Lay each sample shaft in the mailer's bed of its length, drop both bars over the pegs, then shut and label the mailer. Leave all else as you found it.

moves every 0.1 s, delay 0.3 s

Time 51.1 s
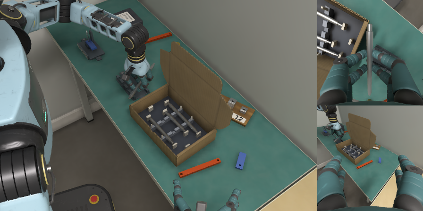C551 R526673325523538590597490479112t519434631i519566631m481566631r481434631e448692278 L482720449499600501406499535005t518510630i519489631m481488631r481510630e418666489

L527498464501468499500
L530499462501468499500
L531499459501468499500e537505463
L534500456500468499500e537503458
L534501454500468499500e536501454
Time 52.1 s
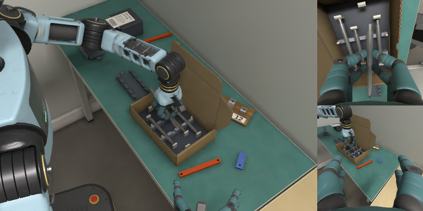C551 R526674325523537590597491479112t519434631i519566631m481566631r481434631e448692278 L509721417497600503415499447005t518510630i519489631m481488631r481510630e447672459

L500506499
L499501501500500499500
hold
hold
L498505500
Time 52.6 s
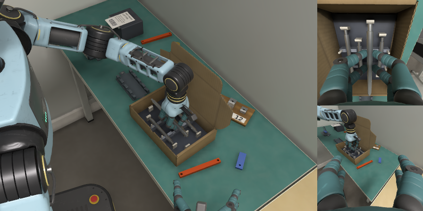C551 R526673325523537590597490479112t519434631i519566631m481566631r481434631e448692278 L512725413497600502421499439005t518510630i519489631m481488631r481510630e449673454

L498512500
L497520500
L497524501
L498523501
L498519501500500499500
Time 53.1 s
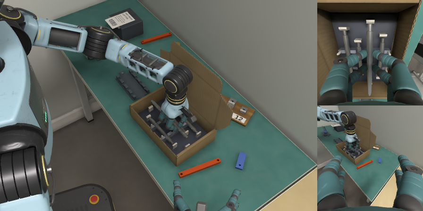C551 R526673325523537590597490479112t519434631i519566631m481566631r481434631e448692278 L512728413498600502421500439005t518510630i519489631m481488631r481510630e449674454

L499516500
L498513500
L499508500
hold
hold
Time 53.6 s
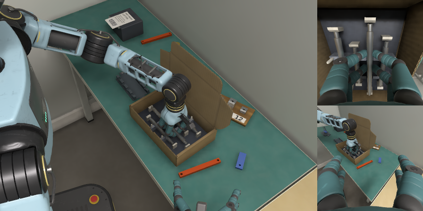C551 R526673325523537590597490479112t519434631i519566631m481566631r481434631e448692278 L512737413498600502421500439005t518510630i519489631m481488631r481510630e448677452

hold
Lt500490496i500517492m500517492r500485493
L498498501t500499500i500499500m500501500r500501500
Lt500502500i500498500m500498500r500502500
Lt500504500i500496500m500496500r500504500
Lt500504500i500497500m500496500
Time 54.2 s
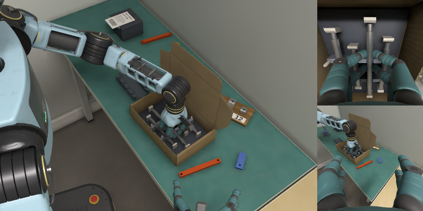C551 R526674325523537590597491479112t519434631i519566631m481566631r481434631e448692278 L512738413499600502421500439007t518511631i519488631m481488631r481511631e447677452

L499499500t500503500
Lt500502500r500502500
Lt500502500r500502500
hold
Lt500502500
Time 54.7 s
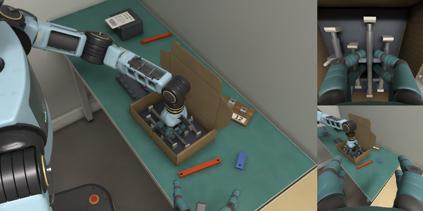C551 R526673325523537590597490479112t519434631i519566631m481566631r481434631e448692278 L511738413499600502421500439015t518515631i519484631m481483631r481515631e447677452

L499495501
L499487501
L498473502
L497457503500499499500
L490452513499494496500t500503501i500497500m500497500r500504501e495489526
L479460530498487491500
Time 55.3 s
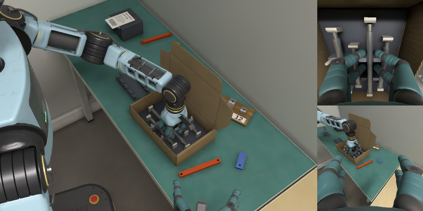C551 R526673325523537590597490479112t519434631i519566631m481566631r481434631e448692278 L512735413499600503421500439017t518517631i519483631m481483631r481516631e448676453

L469473547497480486500t500503500i500497500r500503500
L462484557496475482500
L459490561496473481500
L458492562496472480500
L460494562497473481500
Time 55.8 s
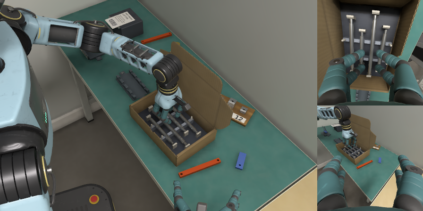C551 R526674325523537590597491480112t519434631i519566631m481566631r481434631e448692278 L505720422510600501431507428023t518520631i519481631m481480631r481519631e436676471

L464495563497473481500e423480542
L469496565497475483500
L475497567497477483500
L482498569497479484500
L488500569498480485500
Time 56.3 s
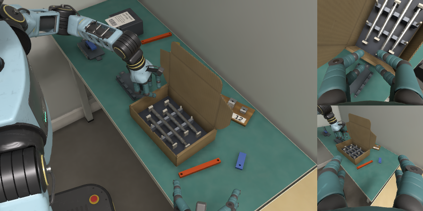C551 R526673325523537590597490480112t519434631i519566631m481566631r481434631e448692278 L490717448537593505468518407024t518520631i519480631m481480631r481520631e404672490

L493501570498481487500
L498502570498483488500
L503503571498484489500
L507503570499486489500
L510504570499487490500
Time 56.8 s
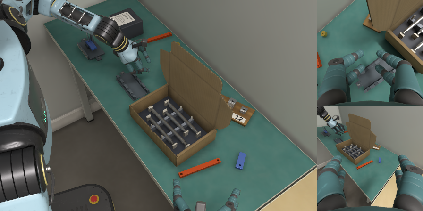C551 R526673325523537590597490479112t519434631i519566631m481566631r481434631e448692278 L484717477553583515501517401024t518520631i519480631m481480631r481520631e384656497

L513505569499488491500
L515506569499489491500
L516506569499489492500
L516506568499489492500e516517498
L517506568499489492500
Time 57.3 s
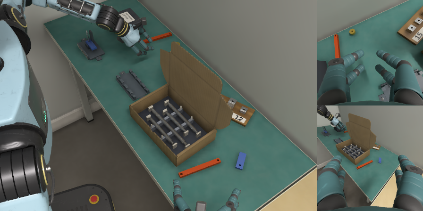C551 R526673325523537590597490479112t519434631i519566631m481566631r481434631e448692278 L488718506561576524522512403024t518520631i519480631m481480631r481520631e382654497

L516509564500489492500
L515515558500490493500
L511520544500493495500
L507524525500496497500
L503521510
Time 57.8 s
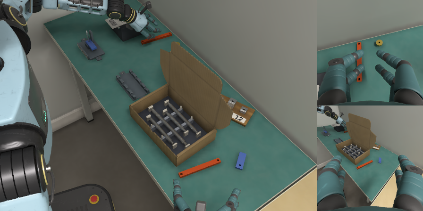C551 R526673325523538590597490479112t519434631i519566631m481566631r481434631e448692278 L495721535565569532538507408024t518520631i519480631m481480631r481520631e390662496

hold
hold
hold
hold
hold
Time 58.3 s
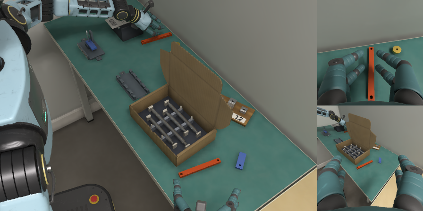C551 R526673325523538590597490479112t519434631i519566631m481566631r481434631e448692278 L497729544566567535542506410024t518520631i519480631m481480631r481520631e395667494

hold
hold
L500499498
hold
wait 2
L499505499
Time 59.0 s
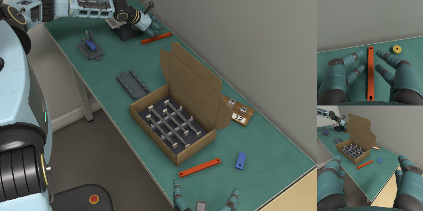C551 R526673325523538590597490479112t519434631i519566631m481566631r481434631e448692278 L498729544566567535542506410024t518520631i519480631m481480631r481520631e396667494

L500510499
L500516499
L500518499
L500518499
L500515499t500495500i500506500m500506500r500496500
L499510499
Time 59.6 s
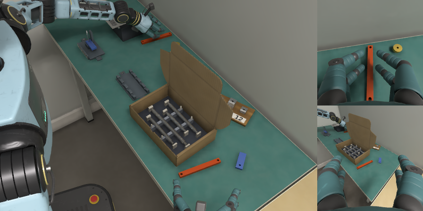C551 R526673325523538590597490479112t519434631i519566631m481566631r481434631e448692278 L498733544566567535542506410024t518520631i519480631m481480631r481520631e397670492

L499505500r500496500
Lt500495500i500506500m500506500r500496500
Lt500495500i500506500m500506500r500496500
Li500506500m500501500r500498500
Lt500495500i500506500r500500499
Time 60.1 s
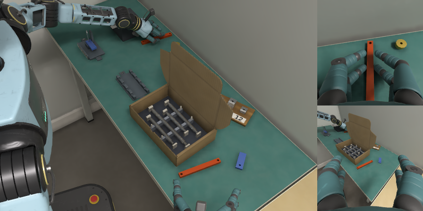C551 R526673325523537590597490479112t519434631i519566631m481566631r481434631e448692278 L498738543566567535542506410014t518516631i519485631m481485631r481517631e399672491

Lt500495500i500506500m500500499r500500499
L499499500t500495500
L499495500t500495500r500501500
L499488500t500498499i500505497m500507498r500496499
L499479499i500506497r500495499
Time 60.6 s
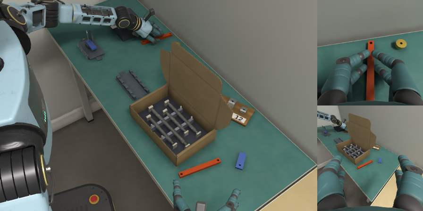C551 R526673325523537590597490479112t519434631i519566631m481566631r481434631e448692278 L498738543566567535542506410000t518508631i519494632m481486632r481517631e399672491

L499472499t500499498
L499473499t500497499i500506498m500507498r500494499
L499478499
L500486499t500496499i500506498
hold
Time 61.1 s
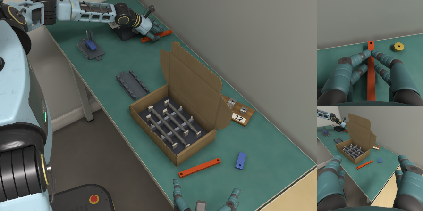C551 R526673325523538590597490479112t519434631i519566631m481566631r481434631e448692278 L498731543565567535543506410000t518508631i519495631m481488631r481517631e396668493

hold
hold
hold
L499491499t500497499
L498484495500499500500i500505498
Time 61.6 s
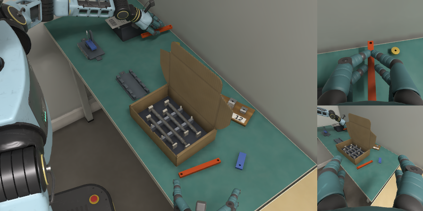C551 R526673325523538590597490479112t519434631i519566631m481566631r481434631e448692278 L498727543566567535542506410000t518507631i519495631m481489631r481517631e395667494

L493479480e484485506
L488481461499497500500i500505497e476481506
L483485444499497500500t500498498
L481491435499496500500
L480493431500496500500
L480495430500496500500i500504498
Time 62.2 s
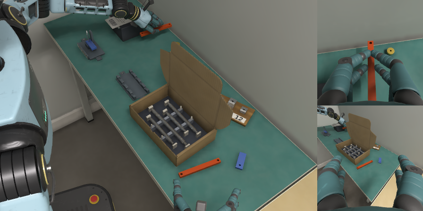C551 R526673325523538590597490479112t519434631i519566631m481566631r481434631e448692278 L496721536565567536544505411000t518508631i519495631m481489631r481517631e388661496

L480495429499496500500
L480495430499497500500
L480496429499497501500
L481496429499496501500
L483496429499496501500
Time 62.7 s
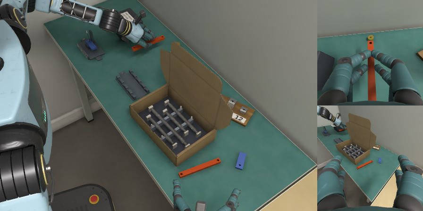C551 R526673325523537590597490479112t519434631i519566631m481566631r481434631e448692278 L488719508562567540550505413000t518508630i519495631m481489631r481517631e381658496

L485496429499496500500
L488496428500497500500e509559473
L491497427500496500500e511573457
L496497428500496500500e514581441
L502497429500496500500t500498499e518576428
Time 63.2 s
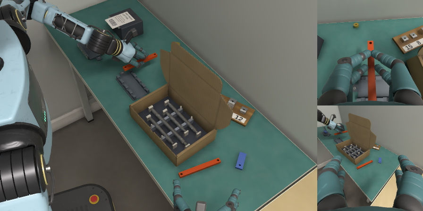C551 R526673325523538590597490479112t519434631i519566631m481566631r481434631e448692278 L481717479560568542554505416000t518508630i519495631m481489631r481517631e383670491

L512498431500497500500e525566421
L521499434500497500500i500503498e532553419
L533500439e540537425
L542500443500499499500
L547501449501500498500
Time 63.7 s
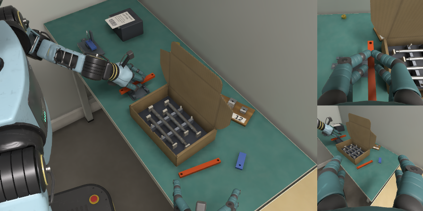C551 R526673325523538590597490479112t519434631i519566631m481566631r481434631e448692278 L483716450557568545558505419000t518508630i519495631m481489631r481517631e392700463

L546503455
L536508471
L524512487
L512511498
hold
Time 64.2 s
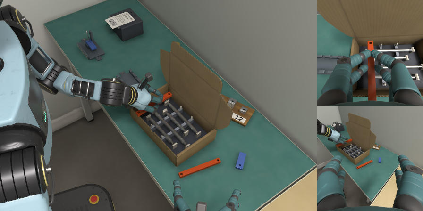C551 R526674325523538590597491479112t519434631i519566631m481566631r481434631e448692278 L500717428557567548560506420000t518508630i519495630m481489631r481517631e410705441

hold
hold
hold
hold
hold
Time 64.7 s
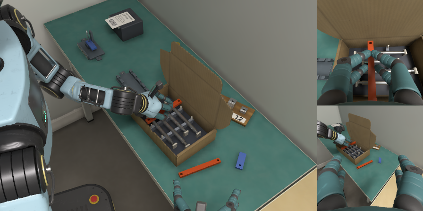C551 R526673325523537590597490479112t519434631i519566631m481566631r481434631e448692278 L505720426558567547559506420000t518508630i519495630m481489631r481517631e412705440

hold
L498500502
hold
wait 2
L499499501
hold
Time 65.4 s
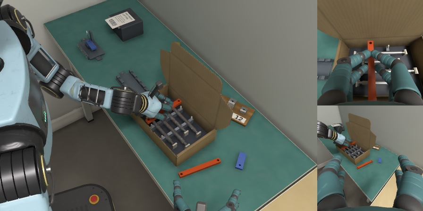C551 R526673325523537590597490479112t519434631i519566631m481566631r481434631e448692278 L505720426558567547559505419000t518508630i519495630m481489631r481517631e411705441

L500500501
L502504502
L504508504e502499505
L505513505
L506517505
L504517503500501500500
L501516502
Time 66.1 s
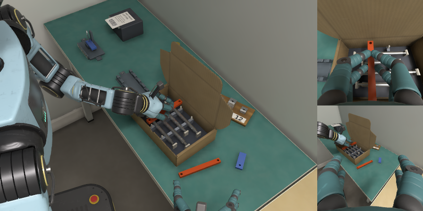C551 R526674325523537590597491479112t519434631i519566631m481566631r481434631e448692278 L506723427558567547559505420000t518508630i519495630m481489631r481517631e412705442

L499514501
L499512501
L499508501
hold
hold
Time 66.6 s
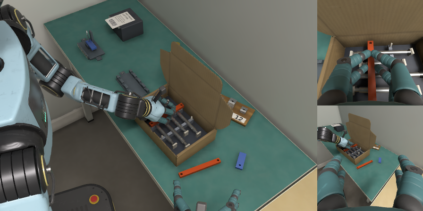C551 R526673325523537590597490479112t519434631i519566631m481566631r481434631e448692278 L508729428558567547559506419000t518508630i519495630m481489631r481517631e411705442

hold
hold
L498499500t500499500m500506498
L499498500t500503501i500498500m500502499r500496499
Lt500510501i500489501m500495499r500501499
L499498501t500514501i500483501m500491500r500504500
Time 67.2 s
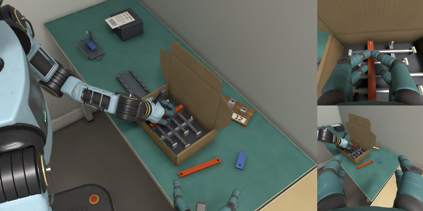C551 R526673325523537590597490479112t519434631i519566631m481566631r481434631e448692278 L508730428558567546558506419000t518508630i519495630m481489631r481517631e411705442

Lm500491500
Lt500506500
Lm500497500
Li500499500r500501500
hold
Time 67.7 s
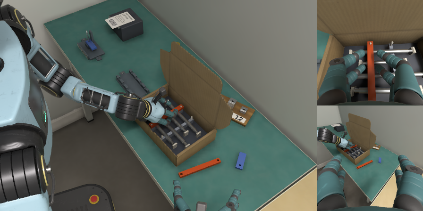C551 R526673325523537590597490479112t519434631i519566631m481566631r481434631e448692278 L508730428558567546558506419026t518522631i519479631m481480631r481520631e411705442

hold
R499499502 Lt500499500i500501500
R499497505503502503500e499500499
R501494512509505507500e495499498
R502490520516508514500e491499496
R504487528524511522500e487498494 L499499500
R505484533533514531500e483498493
R506482535541517540500e478497492
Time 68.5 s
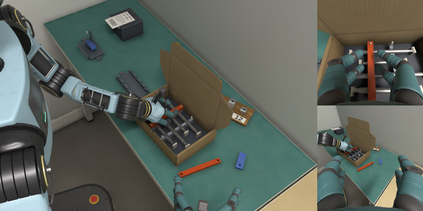C551 R527672328524532592597499475112t519434631i519566631m481566631r481434631e447692277 L508730428558567547558506419026t518521631i519479631m481479631r481521631e411705442

R508483532548518550500e475495491
R510488526554519560500e473493490
R514499516560520568500e472492489
R516514506563521574500e471490489
R516532495565523578500e471489489
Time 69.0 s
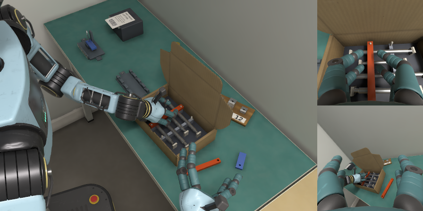C551 R530665341538497593569568474112t519434631i519566631m481566631r481434631e439690273 L508730428558567547558506419026t518521631i519479631m481479631r481521631e411705442

R512551487564525578500
R504568481561527576500
R493579478555529570500
R483583478548530564500e480485492
R474579480539529555500e484486492
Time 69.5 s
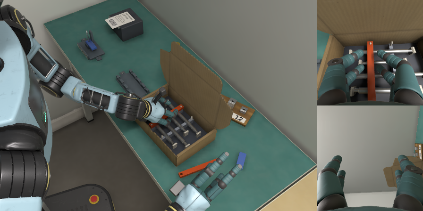C551 R537678339578489562473584548112t519434631i519566631m481566631r481434631e428685269 L508730428558567547558506419026t518521631i519479631m481479631r481521631e411705442

R471567484529525545500e489487492
R473550488520519533500e493490493
R481532493511513521500e497493495
R489516496e500495497
hold
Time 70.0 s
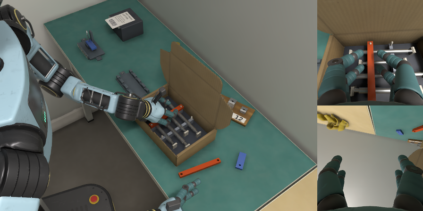C551 R529709330590530533462515591112t519434631i519566631m481566631r481434631e420681266 L508730428558567546558506419026t518521631i519479631m481479631r481521631e411705442

hold
R499499501500500500500
hold
Rt500501500i500499500m500499500r500501500
R500499504500500502500t500512500i500488500m500488500r500512500 L499495501
R502500508498500505500 L499487501
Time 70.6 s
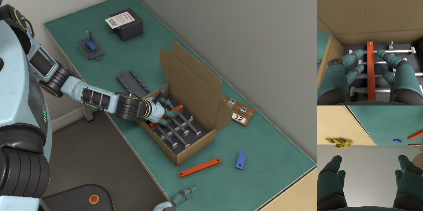C551 R527714329588537529466507594112t519434631i519566631m481566631r481434631e420679266 L508730428558567546558506419026t518521631i519479631m481479631r481521631e411705442

R505501519496500512500t500511500i500489500m500489500r500511500 L496474503498501499500e502499506
R508504529494500519500t500510499i500490499m500490499r500510499 L493462507497503499500e499499511
R511506537492500526500t500511500i500489500m500489500r500511500 L482464520493507498500e482499526
R512508541490500530500t500511500i500489500m500489500r500511500 L470476535488512497500e456496544
R513508544489500533500t500505500 L459489548484516495500e431488560
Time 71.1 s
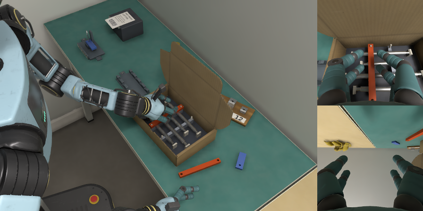C551 R528714334584547527466506594088t519448631i519553631m481553631r481447631e432679263 L507723429559567545558504418026t518521631i519479631m481479631r481521631e411705443

R512507547489499534500t500517498i500474497m500474497r500526497 L453495554483519494500e416473569
R513506550489498534500t500506500i500492500m500492500r500508500 L453497552483519494500e415456569
R514506551490498534500t500517498i500474495m500474495r500526495 L457497546484518494500e423442564
R515506551490498533500t500493500i500510500m500510500r500490500 L466497536487515495500
R515506550490499533500t500492500 L475497526490511496500
